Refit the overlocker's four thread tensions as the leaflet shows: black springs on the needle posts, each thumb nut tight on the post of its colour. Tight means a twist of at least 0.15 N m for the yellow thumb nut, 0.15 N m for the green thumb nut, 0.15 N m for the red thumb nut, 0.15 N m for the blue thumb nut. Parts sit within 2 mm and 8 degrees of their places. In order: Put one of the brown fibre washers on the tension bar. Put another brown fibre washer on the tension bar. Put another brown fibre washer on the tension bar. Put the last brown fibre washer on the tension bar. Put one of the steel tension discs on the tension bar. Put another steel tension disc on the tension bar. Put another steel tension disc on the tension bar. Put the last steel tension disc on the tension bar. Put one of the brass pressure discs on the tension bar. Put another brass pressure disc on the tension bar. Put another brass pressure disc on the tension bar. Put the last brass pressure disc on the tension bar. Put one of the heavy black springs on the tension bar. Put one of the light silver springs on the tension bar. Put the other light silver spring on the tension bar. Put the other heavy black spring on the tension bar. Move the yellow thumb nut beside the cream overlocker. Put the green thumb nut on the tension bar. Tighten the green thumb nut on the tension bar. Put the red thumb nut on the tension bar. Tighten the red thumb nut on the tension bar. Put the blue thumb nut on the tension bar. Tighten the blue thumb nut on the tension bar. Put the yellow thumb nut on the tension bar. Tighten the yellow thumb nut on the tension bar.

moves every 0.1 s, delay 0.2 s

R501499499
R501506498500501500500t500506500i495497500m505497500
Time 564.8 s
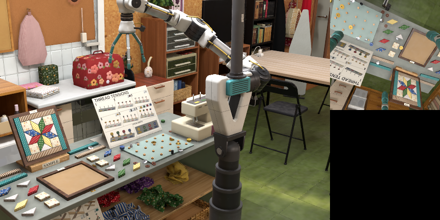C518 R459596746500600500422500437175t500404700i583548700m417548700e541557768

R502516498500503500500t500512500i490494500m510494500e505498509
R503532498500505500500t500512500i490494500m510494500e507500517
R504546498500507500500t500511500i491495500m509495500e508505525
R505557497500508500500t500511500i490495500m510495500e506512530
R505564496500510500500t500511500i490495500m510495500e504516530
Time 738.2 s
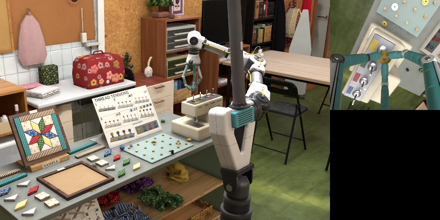C518 R545651831499600499428500569016t500486698i512507699m486508699e625609798

hold
hold
R500502499
R500505499
R500507499
R500507499
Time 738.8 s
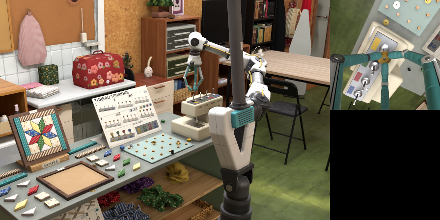C518 R545653832500600500428500569016t500486698i512507699m486508699e626610798

R500506498
R500505498
R500505498
R500505498
R500506498
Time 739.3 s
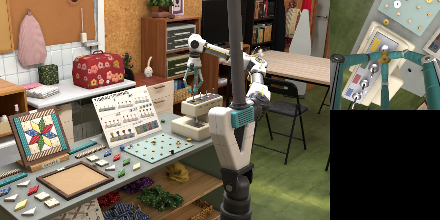C518 R545656832500600500428500569016t500486698i512507699m486508699e626611798

R500506499
R500505499
R500505499
hold
R499502499
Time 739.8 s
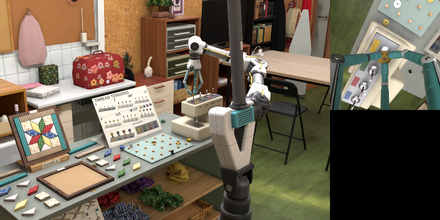C518 R545659832500600500428500569016t500486698i512506699m487508699e627613799

R500501498
R500502498
R501502498
R501501499
R501499499
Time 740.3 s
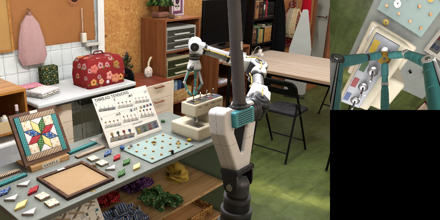C518 R545659832500600500428500569016t500486698i512506699m486507699e627613799

R500499499
R500500499
hold
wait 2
R500504498
R500509498
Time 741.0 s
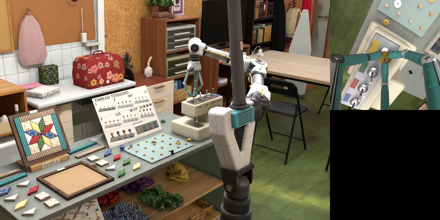C518 R545660832500600500428500569016t500486698i512506699m487508699e628613799

R500512499
R500511499
R500508499
R500506498
Re502499499
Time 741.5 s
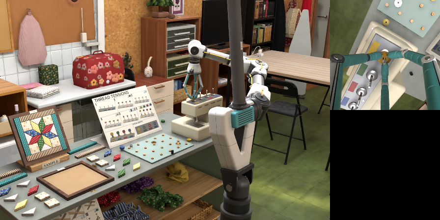C518 R545664832500600500428500569016t500486698i513506699m487508699e628615799

hold
hold
hold
hold
Rt500506498i489495496m511494496
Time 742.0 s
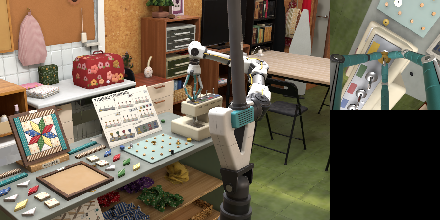C518 R545665832500600500428500569016t500486698i512506698m487507699e629615799

Rt500499500i497499499m503498499
R500500499t500492501i506504500m495503500
Rt500490502i509506501m492505501
Rt500489502i511507501m491506501
Rt500495501i506504501m494504501
Rt500499500m498501500
Ri499500500
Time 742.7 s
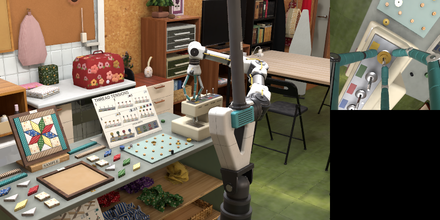C518 R545666832500600500428500569039t500474700i522513699m478513699e629615799

R500497498m501500500
R500494498m501500500
R500489498
R500484498
R496478497
R490471495
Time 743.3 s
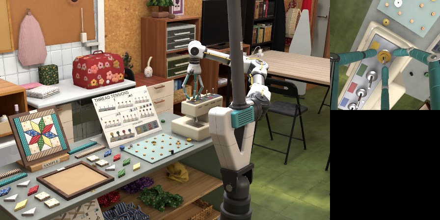C518 R545663832500600500428500569038t500475700i522513699m478513699e628614799

R477474489
R462487481500501500500
R453507474500502500500e467494502
R453526469
R461539467500502500500
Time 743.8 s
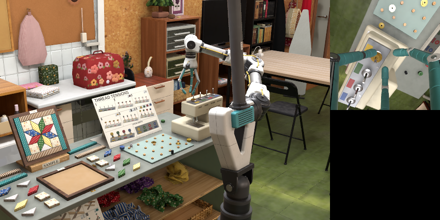C518 R537656828500600500428500570038t500475700i522513699m478513699e622610799

R472548466500502500500
R482554467500502501500
R489558468500502501500e501520505
R495560469500502501500
R499561470500503501500
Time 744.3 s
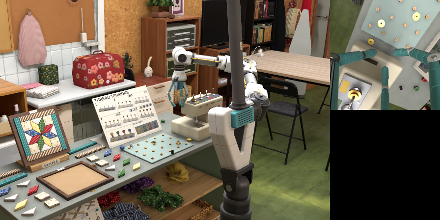C518 R523676814500600500430500572038t500475700i522513699m478513699e613615801

R502561471
R503561472500502500500
R503556476500502500500e502522503
R502549482e501517502
R501539488e501516502
